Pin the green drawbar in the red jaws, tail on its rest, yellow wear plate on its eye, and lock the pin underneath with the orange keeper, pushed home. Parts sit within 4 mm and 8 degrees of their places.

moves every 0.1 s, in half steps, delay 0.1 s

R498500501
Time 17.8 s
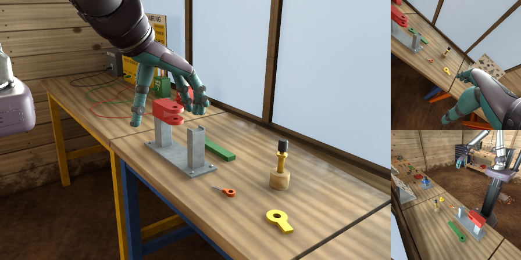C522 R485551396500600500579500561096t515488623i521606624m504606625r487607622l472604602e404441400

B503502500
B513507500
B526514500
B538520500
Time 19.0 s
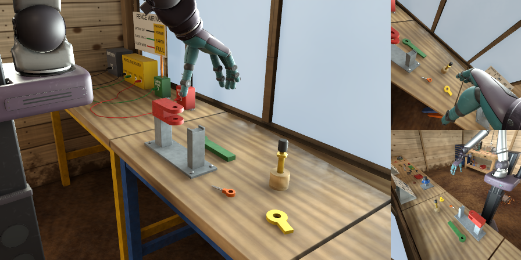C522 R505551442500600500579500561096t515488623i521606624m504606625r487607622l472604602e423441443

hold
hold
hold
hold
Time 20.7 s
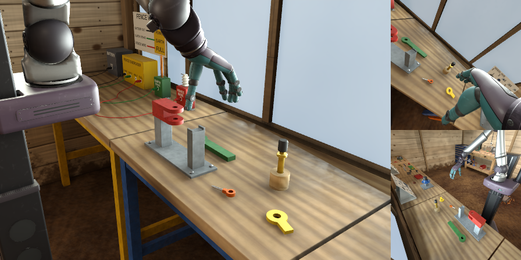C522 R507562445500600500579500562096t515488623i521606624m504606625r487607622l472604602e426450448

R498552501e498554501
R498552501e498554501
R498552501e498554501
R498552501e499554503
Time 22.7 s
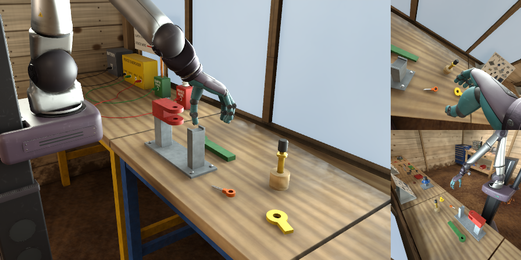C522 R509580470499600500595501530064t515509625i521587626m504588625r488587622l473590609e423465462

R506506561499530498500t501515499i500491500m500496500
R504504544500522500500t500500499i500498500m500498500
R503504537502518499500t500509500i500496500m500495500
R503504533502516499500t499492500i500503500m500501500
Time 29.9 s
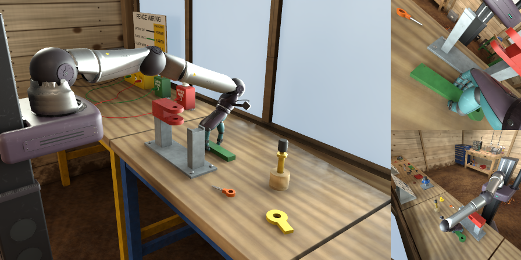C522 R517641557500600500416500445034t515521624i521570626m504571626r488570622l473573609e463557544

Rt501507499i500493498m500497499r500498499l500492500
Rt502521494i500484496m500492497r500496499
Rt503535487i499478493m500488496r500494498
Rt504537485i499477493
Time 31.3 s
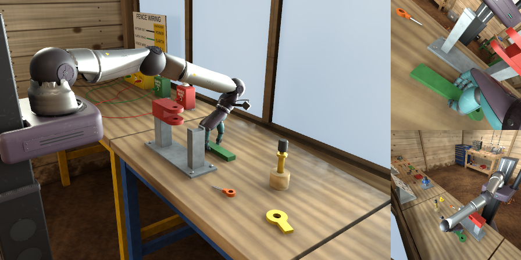C522 R517641557500600500416500445030t515524624i522569626m504569625r488569621l473564609e463557544

R496414481
R492376470497500499500e460418527
R487356461e453406527
R485342453496498498500e451406526
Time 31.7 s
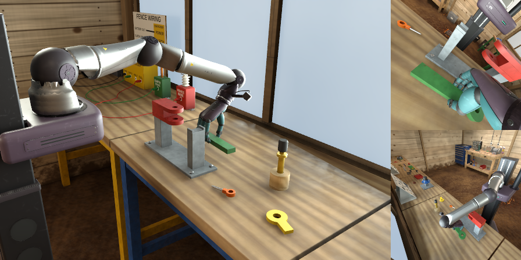C522 R516629554501600499417500445030t516524624i522569626m504569625r488568621l473562608e459549547

R484342449e454406517
R485344446e458408508
R483350443497500499500t502537484r500496499l500501501e465412499
R482352441
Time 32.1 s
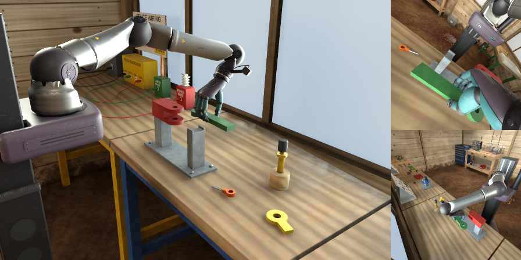C522 R514605546502600498417500444030t516524624i522569626m504569625r488568621l473562608e451534550

R482356437497500499500
R480358433
R480362429497500499500
R478364422
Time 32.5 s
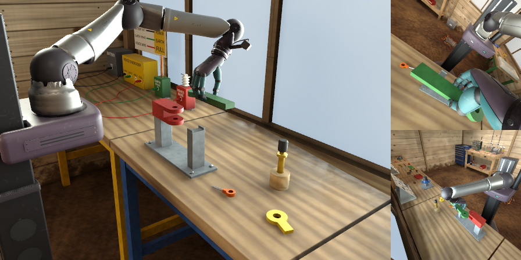C522 R511583536502600497417500444030t516524624i522569626m504569625r488569621l473563609e445520549

R474384411497498499500e469438483
R470414397496498498500t501537485r501495499l500501500e470450488
R470474400e475474496
R475540417e488502507
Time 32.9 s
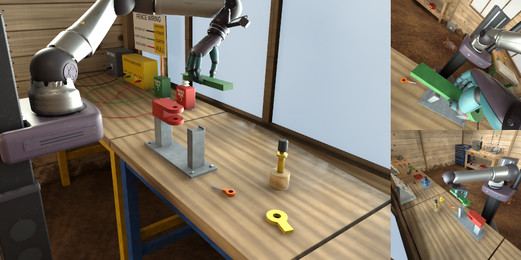C522 R507566522503600496418501443030t516524624i522569626m504569625r488569621l473563609e440508546

R483596443497500499500e503530517
R491628464
R492628479
R495610487
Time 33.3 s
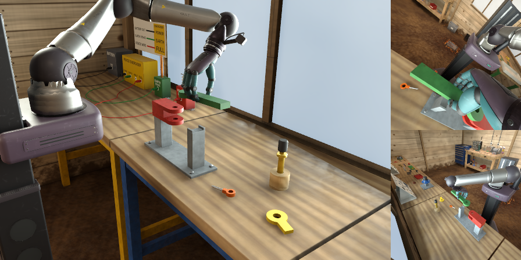C522 R505581513504600495418500443030t515524624i522569626m504569625r488569622l473564609e439511548

R496584493
R498560497
R498536497
hold
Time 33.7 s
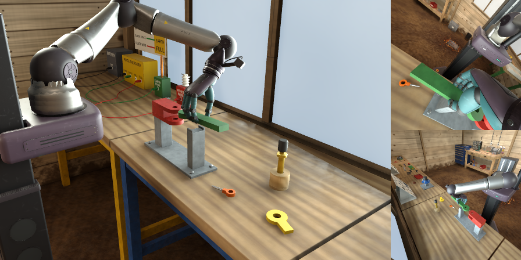C522 R504597512504600495418500443030t515524624i522569626m504569625r488569622l473564609e441518550

R498500497
hold
hold
R492502507499498498500
R485512518496496498500
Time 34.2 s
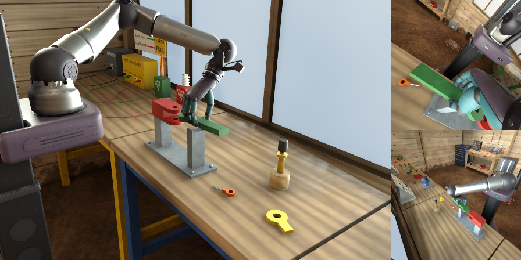C522 R504598512504600495418500443030t515524624i522569626m504569625r488569622l473564609e442519551

R475514533
R467506542
R464498549
R462494550
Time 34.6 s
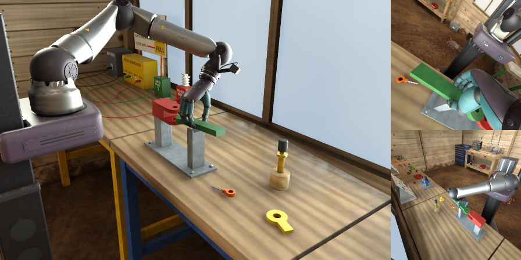C522 R501601516505600493419500442030t515524624i522569626m504569625r488569622l473564609e438521553

R462494550503500501500
R464496546504500502500e469502511
R475500533506500503500e483506507
R487502517507500505500e498504501
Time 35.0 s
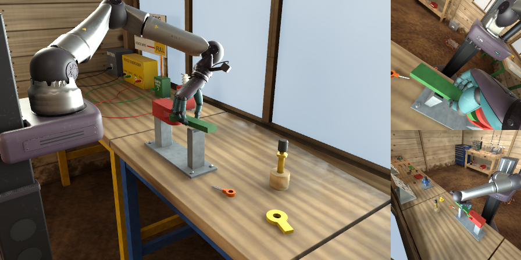C522 R495602525505600494419500442030t515524624i522569626m504569625r488569622l473564609e432520555

R496504505507500505500e510500497
R498504497507500505500
R500504496507500505500
R500504496507500505500
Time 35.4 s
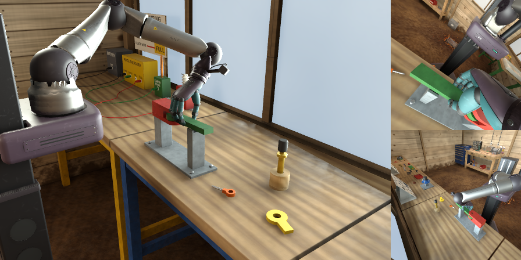C522 R493604527502600497419500442030t515524624i522569626m504569625r488569622l473564609e431521555

hold
R500496496
Rl500499499
hold
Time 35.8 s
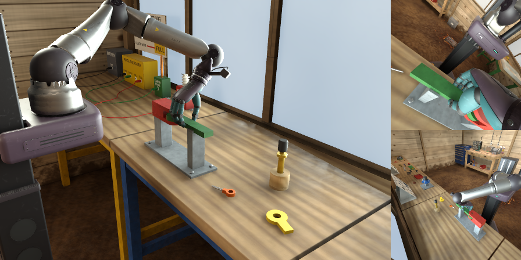C522 R493605527500600500419500442030t515524624i522569626m504569625r488569622l473564609e433520554

hold
R499492498
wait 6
R500492496
R500498496t501527491i499483495m500492497r500496499
Rt500508498i500495499m500498499r500499500
Rt500499500i500501500m500501500r500501500l500501500
Rt500497500i500504500m500503500r500504500l500504500
Rt500495500i500505500m500505500r500506500l500507500
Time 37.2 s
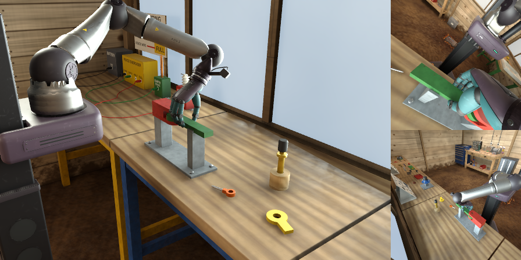C522 R493605527500600500419500442034t515522624i522570626m504570626r488570622l473563608e433520554

Rt500491500i500509500m500510500r500509500l500513501
R499500498t500494500i500505500m500505500r500505500l500511500
Rt500498500l500509500
Rt500502500
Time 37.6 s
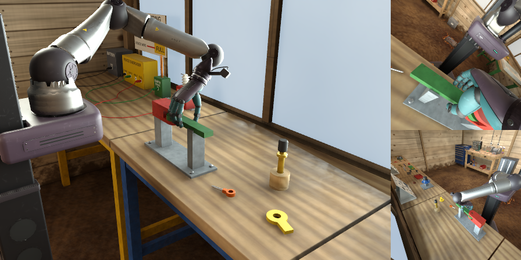C522 R493605527500600500419500442049t515514624i522578626m504578626r488578622l473576609e433520554

Ri499499500
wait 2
R500476496
R500452496
R500420496
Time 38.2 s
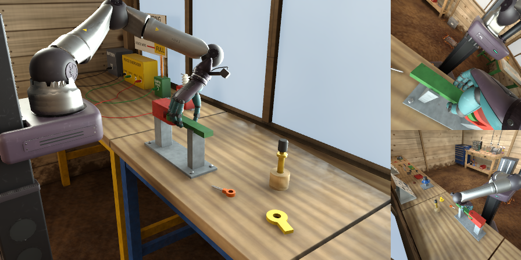C522 R493604527500600500419500442046t515516624i521577626m504577626r488578622l473579609e433520554

R501406497
R501410497
R501426497
R500454496
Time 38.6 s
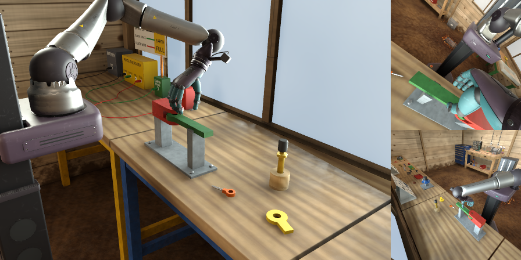C522 R493591527500600500419500442046t515516624i521577626m504577626r488578622l473579609e431513552

hold
R499492498
hold
hold
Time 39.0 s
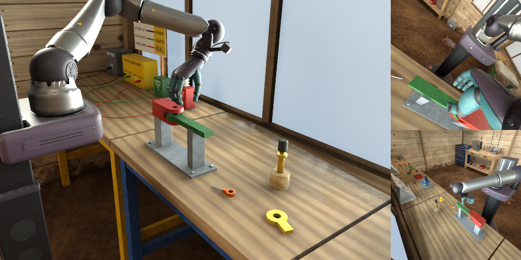C522 R493585527500600500419500442046t515516624i521577626m504577626r488578622l473579609e430510550

hold
B497498500
B489494500
B477487500
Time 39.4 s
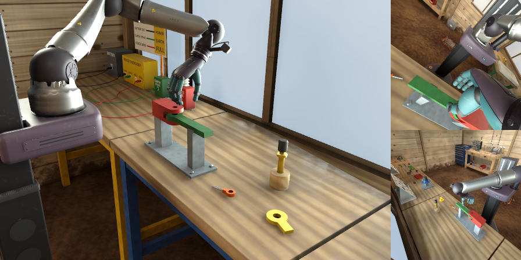C522 R493585527500600500419500442046t515516624i521577626m504577626r488578622l473579609e430510550

B464479500
B454473500
B447470500
B444468500
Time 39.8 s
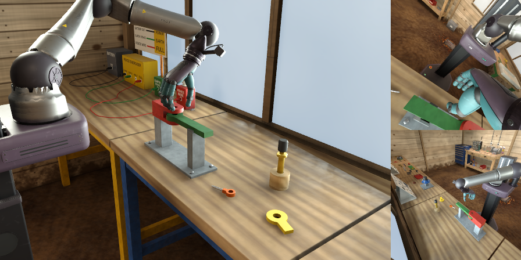C522 R486585510500600500419500442046t515516624i521577626m504577626r488578622l473579609e424509536

R500500500 B444468500
B448470500
B454474500
B463478500
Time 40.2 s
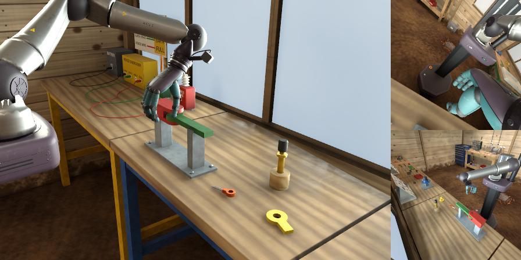C522 R476585485500600500419500442046t515516624i521577626m504577625r488578622l473579609e414510512

B474484500
B486492500
hold
hold
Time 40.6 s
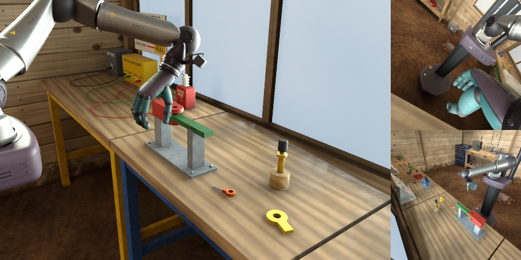C522 R472585475500600500419500442046t515516624i521577626m504577626r488578622l473579609e409510499

hold
hold
hold
R520508486500492500500t500498500i500503500m500502500r500502500l500502500
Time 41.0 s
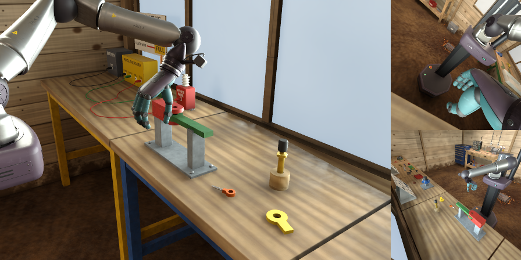C522 R473585476500600500419500442046t515516624i521577626m504577626r488578622l473579609e409510499

R541518479500484500500
R564530467500472500500
R576534460500462500500
R582536457500454500500
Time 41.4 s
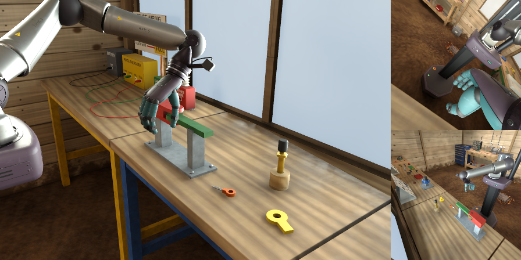C522 R479588473500600500425500434050t515515624i521579626m504579626r488580622l473581609e413512499

R583538456500450500500
R582538457500450500500
R582538457502450499500
R580536458501450497500
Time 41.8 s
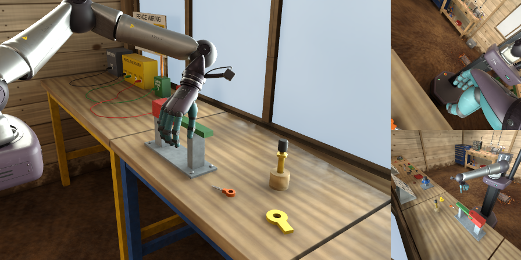C522 R493595466499600500445499416050t515515624i521580626m504579626r488580622l473581609e421516498

R577536458501450497500
R575534461499450498500e529528495
R572534461499450498500e529528495
R570534464500450500500
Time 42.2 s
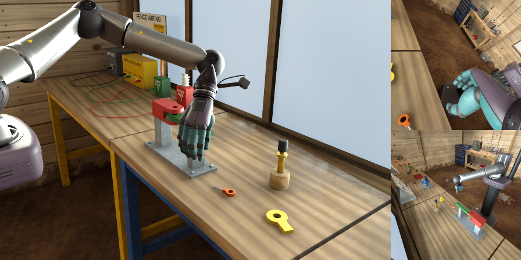C522 R505601460500600500470500404050t515515624i521580626m504579626r488580622l473581609e427520497

R568534465502450499500
R566532466502450499500
R563530466501450497500
R560530468499450498500
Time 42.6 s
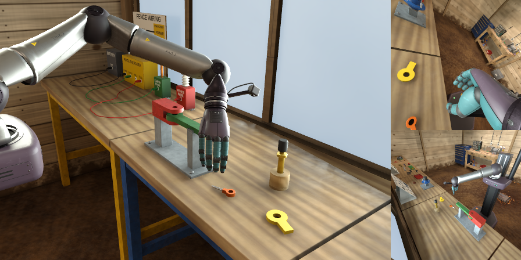C522 R517606455499600501498501400050t515515624i521580626m504579626r488580622l473581609e432523495

R558530469499450498500
R556530470499450498500
R556530470501450497500
R553528472501450497500
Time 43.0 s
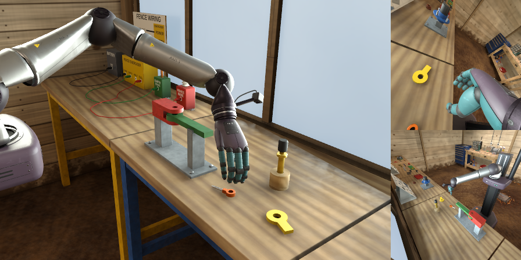C522 R526611450499600500526500404050t515515624i521580626m504579626r488580622l473581609e436524492

R551528473502450499500
R548526475500450500500
R547526473500450500500
R544524477499450498500
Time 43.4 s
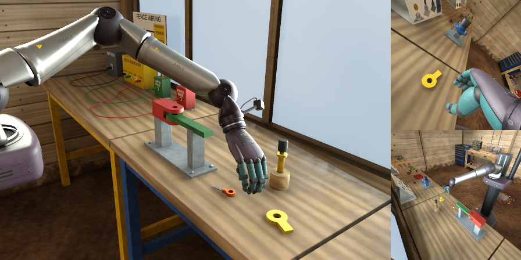C522 R535616446499600500552501415050t515515624i521580626m504579626r488580622l473581609e441523488

R543524478501450497500
R541522479501450497500
R538522478501450497500
R536522479500450500500
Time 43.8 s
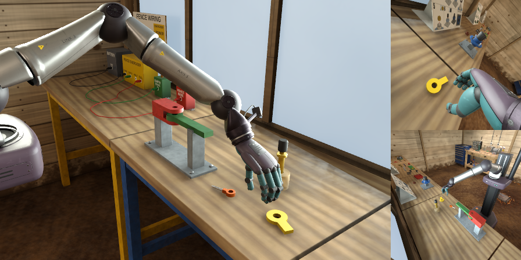C522 R542620442500600500574500433050t515515624i521580626m504579626r488580622l473581609e448521480

R534520483500450500500
R532520484500450500500
R530518485502450499500
R528520484502450499500
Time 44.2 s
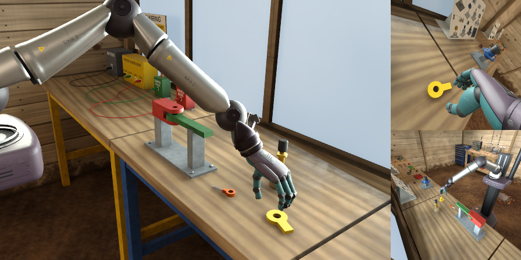C522 R548624440499600500590501456050t515515624i521580626m504579626r488580622l473581609e455516468

R526518485502450499500
R523516487502450499500
R521516488501450497500
R519514489501450497500
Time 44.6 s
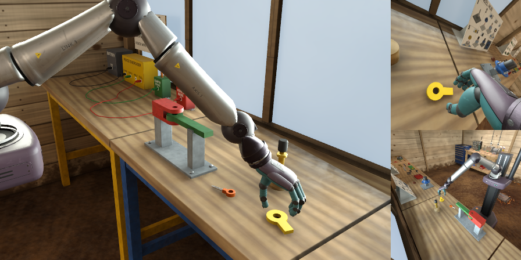C522 R552628438499600500599501483050t515515624i521580626m504579626r488580622l473581609e462513448

R517514490502450499500
R516514491502450499500
R514514492502452499500
R512518493502460499500
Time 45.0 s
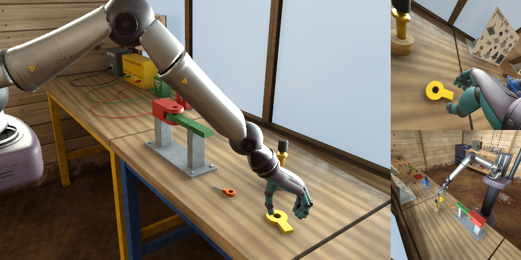C522 R555631436500600500599500511050t515515624i521580626m504579626r488580622l473581609e467515426

R512520493502472499500
R506518494500484500500
hold
hold
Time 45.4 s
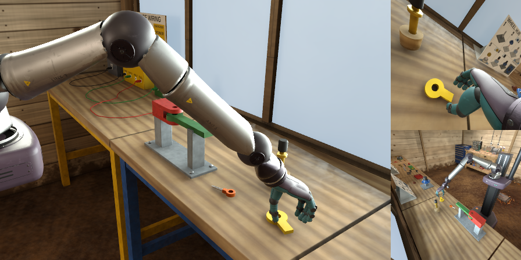C522 R558634435500600500596500527050t515515624i521580626m504579626r488580622l473581609e468521411

hold
R497498499
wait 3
R498498504
hold
hold
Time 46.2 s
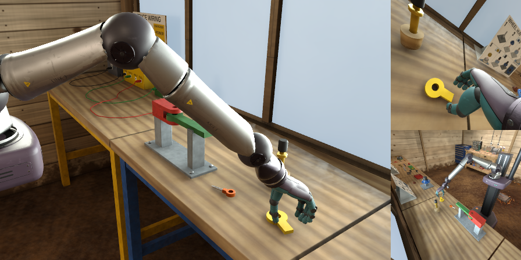C522 R557634435500600500596500527050t515515624i521580626m504579626r488580622l473581609e468522410

R497496502
hold
hold
hold
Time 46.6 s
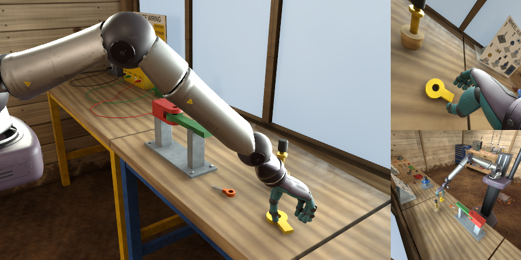C522 R557634435500600500596500527050t515515624i521580626m504579626r488580622l473581609e468522411

R498510501t500506500i500495500m500495500r500495500l499494500
R497522502
R497532502i500494500m500495500r500495500l500494500
R497530502t500504500i500494500m500495500r500495500l500494500
R498528501t500504500i500493500m500495500r500495500l500494500
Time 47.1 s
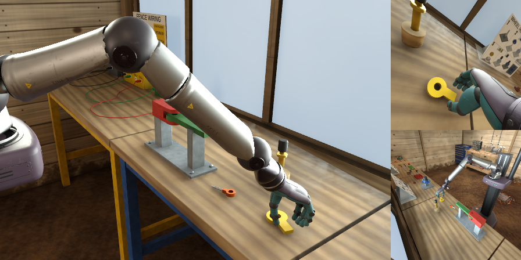C522 R557637436500600500596500527039t515520624i521574626m504574626r488575622l472575609e469524411

R497524499t500504500i500493500m500495500r500495500l500495500
R497516499t500504500i500493500m500494500r500495500l500495500
Rt500504500i500493500m500495500r500495500l500495500
Rt500504500i500493500m500494500r499495500l500495500
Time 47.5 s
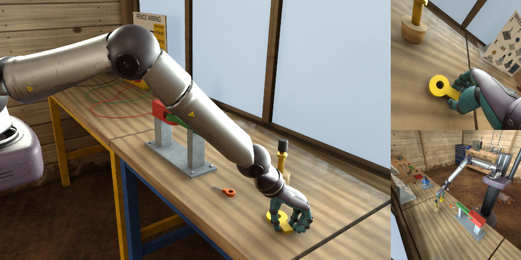C522 R557641436500600500596500527027t515525624i521565626m504567626r488568622l472568609e470527411

Rt500505500i500492499m500494500r499494500l500495500
Rt499500500i500497499m500494500r500494500l500495500
Rt500503499i500496498m500499499r500491500l500493500
Rt501510498i500493498m500499499
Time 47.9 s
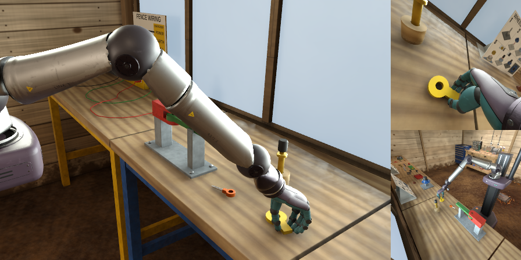C522 R557641436500600500596500527022t515525625i521562626m504562626r487561622l472561609e470527411

Rt501517495i500490497m500498498
Rt502520494i500489497m500496498
hold
R497500502t502518495i499488496m500495498
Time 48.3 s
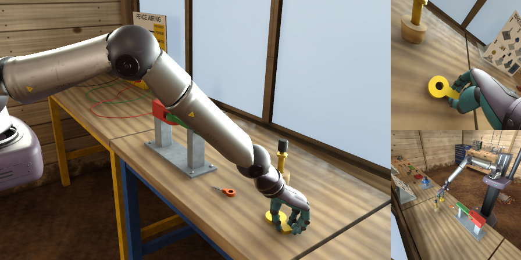C522 R557641435500600500596500527020t515528624i522562626m504563625r487555622l473557609e470527411

Rm500494498
hold
hold
R492472507
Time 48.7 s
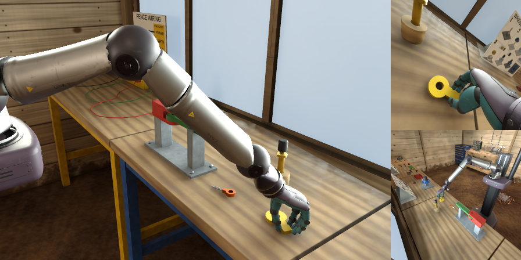C522 R557641436500600500596500527020t515528624i521562626m504563625r487555622l473557609e470527411

R486444515500502500500
R472420532502512499500
R460414546500526500500
R448418558500538500500
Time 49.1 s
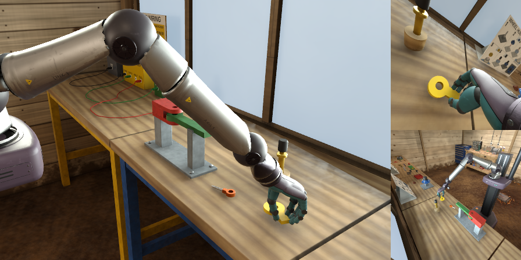C522 R555633439500600501597500524020t515528624i521562626m504562625r487555622l473557609e468521413

R441422566500546500500
R434422573499550498500
R427420582499550498500
R420418590499548498500
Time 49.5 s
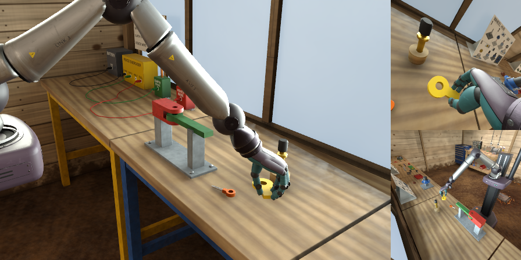C522 R545622449500600501600500500020t515528624i521562626m504562625r487555622l473557609e460505439

R419420595500546500500
R415424597500544500500
R415428600500542500500
R411432602499540498500
